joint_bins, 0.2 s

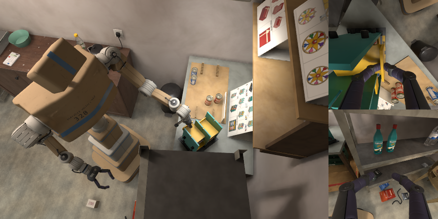R joints -34 -4 6 112 -13 -19 83, 334 -251 993, 85 11 -52, 17 -98 6, 40, tips 0 -29 146, 0 28 147. L joints 40 8 -5 53 -9 -84 -10, 533 352 1007, 14 15 -98, -95 31 -9, 0, tips 0 7 145, 0 -9 146. Torso joints 744. Base. Camera 704 -152 2306, -26 35 -90, 82 57 -1

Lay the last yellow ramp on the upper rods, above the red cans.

128 128 128 128 128 128 128 81 128 128 128 128 128 128 158 123 118 70 135 156 127 0 128 128 128 128 128 128 128 128 128 128
